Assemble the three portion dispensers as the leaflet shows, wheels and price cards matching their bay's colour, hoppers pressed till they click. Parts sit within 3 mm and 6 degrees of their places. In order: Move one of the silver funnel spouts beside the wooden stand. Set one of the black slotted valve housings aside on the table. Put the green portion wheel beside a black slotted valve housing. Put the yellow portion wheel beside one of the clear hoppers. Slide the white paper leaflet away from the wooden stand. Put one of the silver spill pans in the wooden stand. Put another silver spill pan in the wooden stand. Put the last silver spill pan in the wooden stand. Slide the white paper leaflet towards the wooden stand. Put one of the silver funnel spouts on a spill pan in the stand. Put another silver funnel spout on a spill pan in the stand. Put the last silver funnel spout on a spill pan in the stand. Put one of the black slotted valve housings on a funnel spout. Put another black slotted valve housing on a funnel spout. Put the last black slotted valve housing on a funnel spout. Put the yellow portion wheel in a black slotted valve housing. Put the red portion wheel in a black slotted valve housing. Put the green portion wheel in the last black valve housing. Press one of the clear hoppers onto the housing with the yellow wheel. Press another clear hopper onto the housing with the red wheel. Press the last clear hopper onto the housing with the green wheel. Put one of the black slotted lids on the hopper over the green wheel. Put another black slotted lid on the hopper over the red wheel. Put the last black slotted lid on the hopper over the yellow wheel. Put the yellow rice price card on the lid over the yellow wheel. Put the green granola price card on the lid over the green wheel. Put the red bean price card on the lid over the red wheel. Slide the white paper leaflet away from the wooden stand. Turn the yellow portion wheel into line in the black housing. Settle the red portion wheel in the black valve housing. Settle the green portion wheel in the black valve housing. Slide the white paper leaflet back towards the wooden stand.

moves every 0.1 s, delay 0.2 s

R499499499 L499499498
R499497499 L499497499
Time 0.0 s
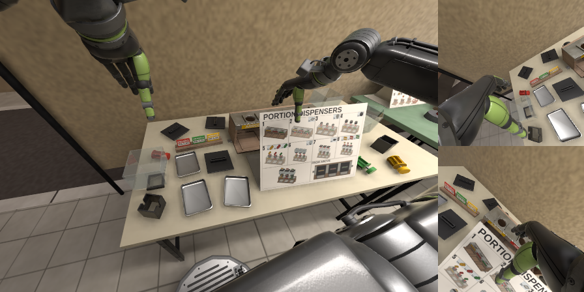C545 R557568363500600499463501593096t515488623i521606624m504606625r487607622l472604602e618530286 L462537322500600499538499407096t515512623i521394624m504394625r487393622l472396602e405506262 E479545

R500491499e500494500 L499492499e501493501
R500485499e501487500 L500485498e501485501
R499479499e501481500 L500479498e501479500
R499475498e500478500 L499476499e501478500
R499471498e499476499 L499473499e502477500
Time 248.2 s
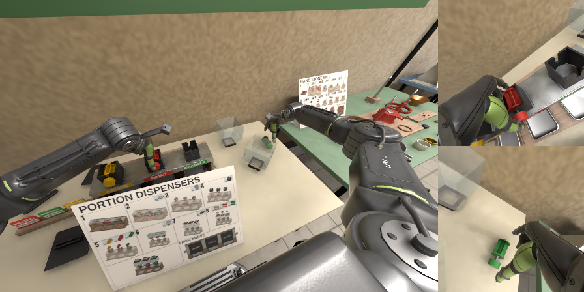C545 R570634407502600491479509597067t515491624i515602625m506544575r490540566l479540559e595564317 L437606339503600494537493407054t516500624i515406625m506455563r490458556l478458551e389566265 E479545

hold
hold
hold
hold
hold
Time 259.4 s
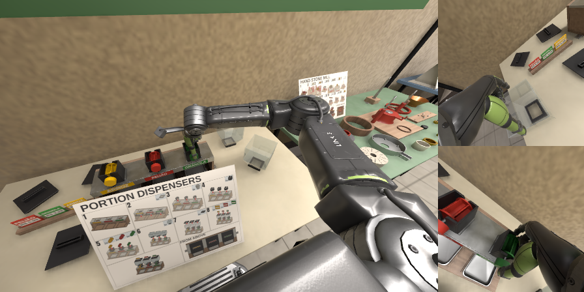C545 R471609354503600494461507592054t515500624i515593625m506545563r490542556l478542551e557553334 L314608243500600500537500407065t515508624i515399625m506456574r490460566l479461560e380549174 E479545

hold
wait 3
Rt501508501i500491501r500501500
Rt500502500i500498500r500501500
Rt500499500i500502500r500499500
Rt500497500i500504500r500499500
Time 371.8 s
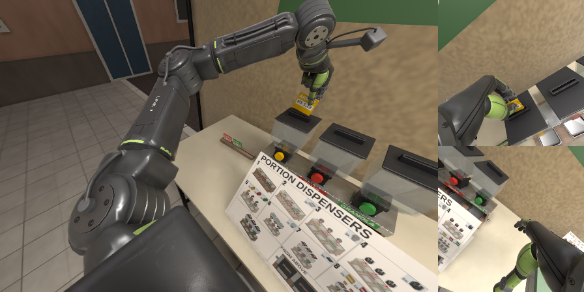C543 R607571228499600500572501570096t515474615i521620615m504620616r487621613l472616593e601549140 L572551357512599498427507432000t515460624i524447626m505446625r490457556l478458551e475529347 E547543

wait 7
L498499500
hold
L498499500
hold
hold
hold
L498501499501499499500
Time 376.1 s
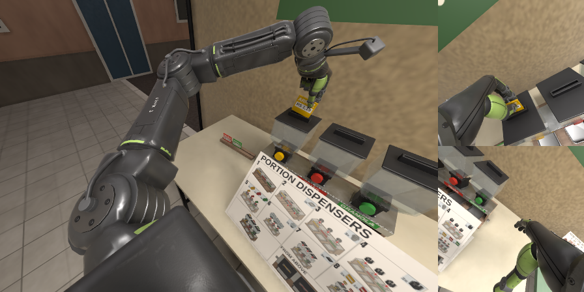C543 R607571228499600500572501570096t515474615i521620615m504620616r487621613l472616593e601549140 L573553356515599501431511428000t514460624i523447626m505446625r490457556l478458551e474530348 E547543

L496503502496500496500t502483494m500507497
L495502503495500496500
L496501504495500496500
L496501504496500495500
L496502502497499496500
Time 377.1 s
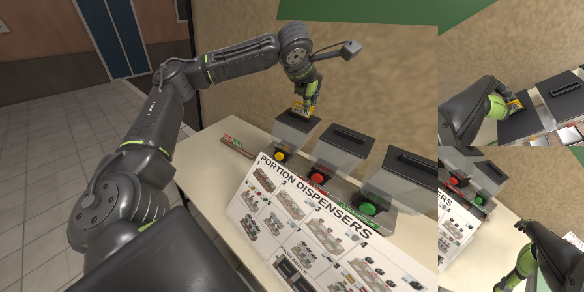C543 R607571228499600500572501570096t515474615i521620615m504620616r487621613l472616593e601549140 L572557358524597491433510427000t514460624i523447626m506446625r490457556l478458551e469535349 E547543

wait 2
Lt501491497i499506498m500504498
Lt500499500i500501500m500501500
Lt500502500i500498500m500498500
Lt500504500i500496500m500496500
Lt500506499i500492499m500493499r500501502l500501501
Lt501506500m500495500r500502504l500501502
Lt501503500r500504505l501502505
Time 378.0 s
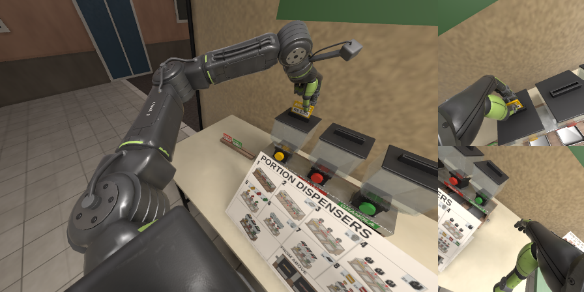C543 R607571228499600500572501570096t515474615i521620615m504620616r487621613l472616593e601549140 L572557358524597491433510427005t514464624i523444626m506443625r490457556l478458551e469536349 E547543

Li500499500r500502506l501501503
Lr500500504l501502505
Lr500499503
Lr500500502l500501504
Lr500500502l500500502
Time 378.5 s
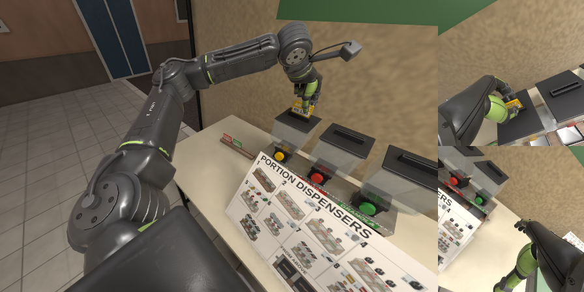C543 R607571228499600500572501570096t515474615i521620615m504620616r487621613l472616593e601549140 L572557358524597491433510427014t515468624i523439625m506439625r490460563l478460556e469536349 E547543

Lr500500502
L499495499
L499486499
L497475502
L492465508e500485496
L484466517t500501500i501499500m500499500e494487497
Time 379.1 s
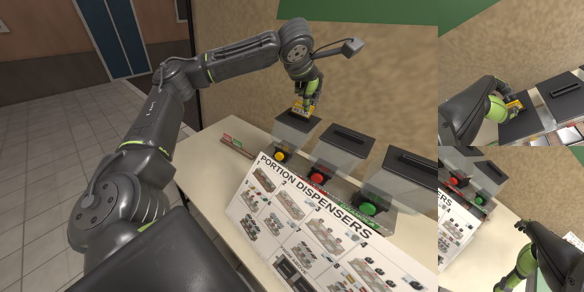C543 R607571228499600500572501570096t515474615i521620615m504620616r487621613l472616593e601549140 L572554358524597491433510427014t515468624i523439625m506439625r490460566l478461559e470535349 E547543

L473478528e485497500
L468498534499500500500i500499500e478507502
L470521532e474517504
L473535529500500501500e475521504
L475539526e474521502
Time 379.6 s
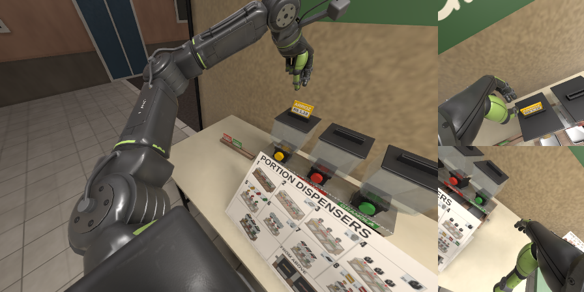C543 R607571228499600500572501570096t515474615i521620615m504620616r487621613l472616593e601549140 L562542369524597491432510427015t515469624i524438625m506438625r490460566l478461559e464531349 E547543

L476540525e474520500
L475541525
L475540525
L476539525500501500500
L476540526
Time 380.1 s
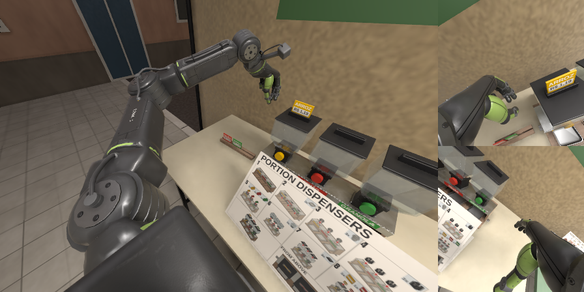C543 R607571228499600500572501570096t515474615i521620615m504620616r487621613l472616593e601549140 L548564384523597491432509427016t515469624i523438625m506438625r490460566l478461559e450543349 E547543

L476540525500500500500
L476540525
L476540525
L479542521500500500500
L485546515e497509499
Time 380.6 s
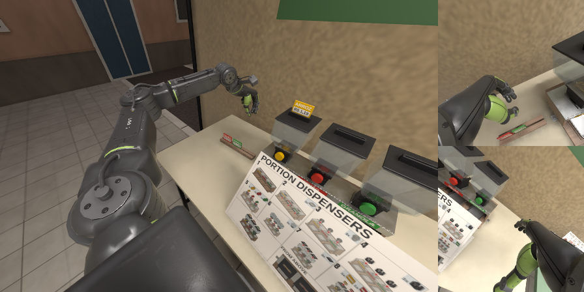C543 R608571229499600500572501570096t515474615i521620615m504620616r487621613l472616593e601549140 L535587398523597490432509427016t515469624i523438625m506438625r490460566l478461559e442552347 E547543

L492549508
L497549502
L499545499500500501500
L499535499
L499523499
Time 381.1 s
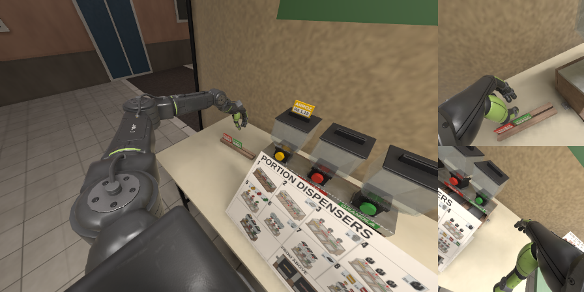C543 R608571228499600499572501570096t515474615i521620615m504620616r487621613l472616593e601549140 L529613406523597489432508428016t515469624i523438625m506438625r490460566l478461559e441559347 E547543

L500514499
L500506499
L499501499
L499499499
hold
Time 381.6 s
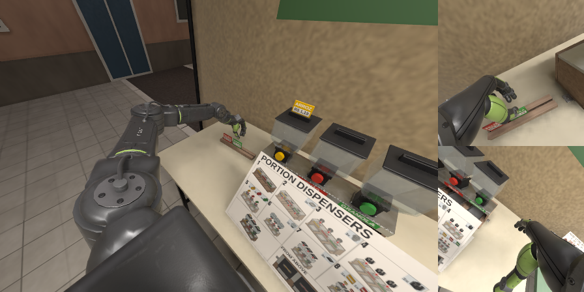C543 R608571228499600499572501570096t515474615i521620615m504620616r487621613l472616593e601549140 L529625406522597489432508427016t515469624i523438625m506438625r490460566l478461559e443563347 E547543

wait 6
L500498498
hold
L500499499
hold
hold
L500505499
L500512498
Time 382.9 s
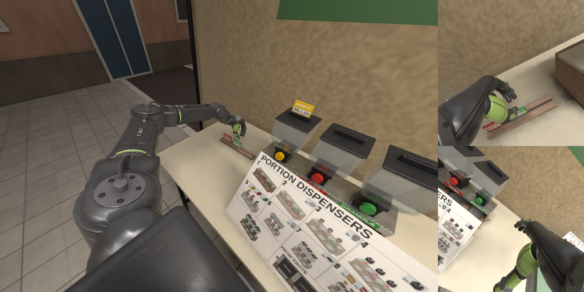C543 R608571229499600499572501570096t515474615i521620615m504620616r487621613l472616593e601549140 L529626406522597489432508427016t515469624i523438625m506438625r490460566l478461559e443563347 E547543

L500517498
L500520499
L500518499
L499514499t500495500i500504500m500505500
L500508499
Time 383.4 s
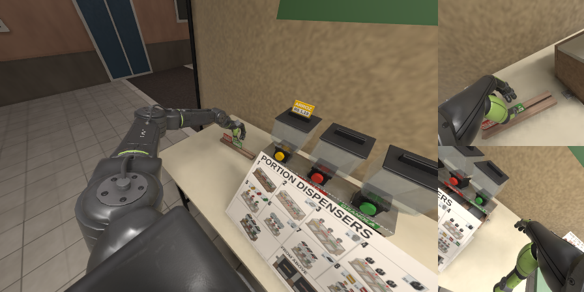C543 R608571229499600499572501570096t515474615i521620615m504620616r487621613l472616593e601549140 L529633405522597489432508427016t515469624i523438625m506438625r490460566l478461559e445566347 E547543

L500505499i500505500m500505500
Lt500496500i500505500m500505500
Lt500496500i500505500m500505500
Lt500496500i500505500m500505500
Lt500499500i500501500m500501500
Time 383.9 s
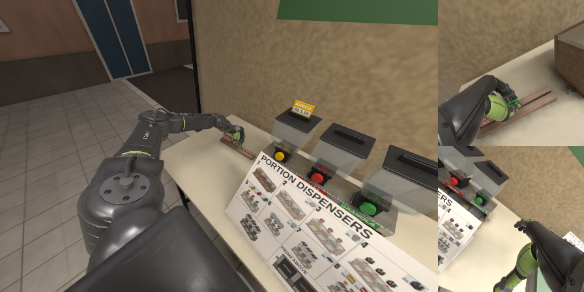C543 R607571228499600499572501570096t515474615i521620615m504620616r487621613l472616593e601549140 L529638405522597489432508427005t515464624i523443625m506444626r490460566l478461559e446568347 E547543

L499499499t501492497i499503498m500503497r500500499l501500499
Lt502485494i498506497m500506496r500500497l501500497
Lt502482492i498508496m499508495
Lt502484493r500500497
Lt502484494i499509497m499509496r500500497l501500498
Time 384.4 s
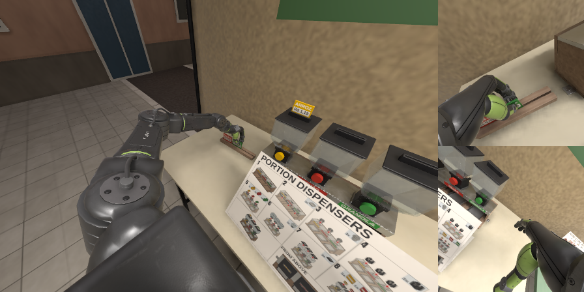C543 R607571228499600499572501570096t515474615i521620615m504620616r487621613l472616593e601549140 L529638405522597489432508427000t515461624i523446625m506446625r490460565l479461558e446568347 E547543

Ll501499498
L500497499m500508496r500500497l500499498
L500489499i498508497r500500497l500500498
L500478499
L500465499r500499497l500499498e493483501
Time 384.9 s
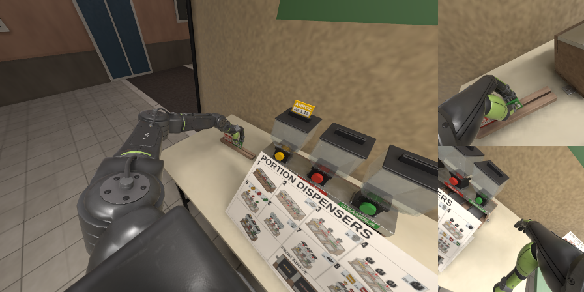C543 R607571228499600499572501570096t515474615i521620615m504620616r487621613l472616593e601549140 L529638405522597489432508427000t515461624i524447625m506447625r490460561l479460555e446568347 E547543

L499455499
L499449499
L500446499500500501500r499499499l500499499
L501444499
L500443499501501501500
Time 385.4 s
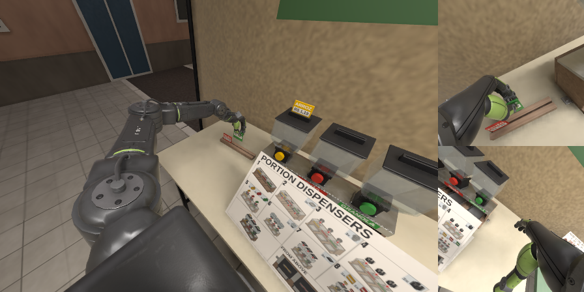C543 R607571228499600499572501570096t515474615i521620615m504620616r487621613l472616593e601549140 L529619405523597490432508427000t515461624i524447625m506447625r490459557l479459552e442560347 E547543

L500443499r500498499e500483501
L500443499e504482501
L502444498501500501500e507483502
L504446496e511484503
L510446493501501501500e515482503
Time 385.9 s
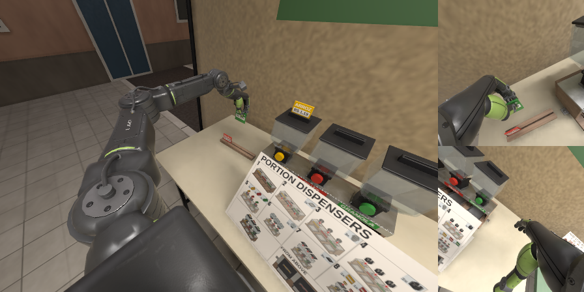C543 R608571229499600500572501570096t515474615i521620615m504620616r487621613l472616593e601549140 L529588405521597491431508428000t515461624i524447625m506447625r490457556l478458551e441552347 E547543

L516448490e521481504
L524452486501501501500e523480502
L530457482
L536464478501501501500
L540470476
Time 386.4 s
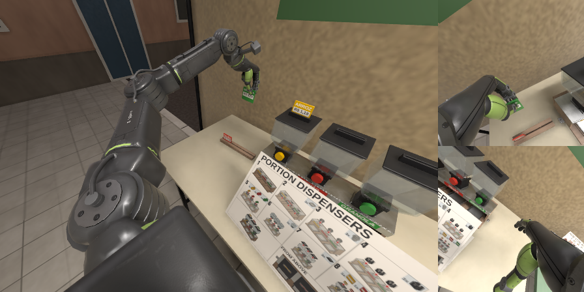C543 R608571228499600499572501570096t515474615i521620615m504620616r487621613l472616593e601549140 L536560401519598492430508429000t515461624i524447625m506447625r490457556l478458551e450542349 E547543

L543474474501500501500
L543477474501500501500
L543479474e537481493
L543480473501501500500
L543482470
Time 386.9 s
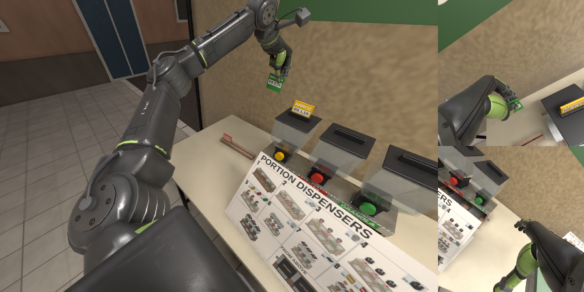C543 R607571228499600499572501570096t515474615i521620615m504620616r487621613l472616593e601549140 L558544389517598493429508430000t515461624i524447625m506447625r490457556l478458551e469532348 E547543

L541485468501501501500
L540487465
L539489462e534486482
L537493460501500500500e531487481
L534495459502501501500
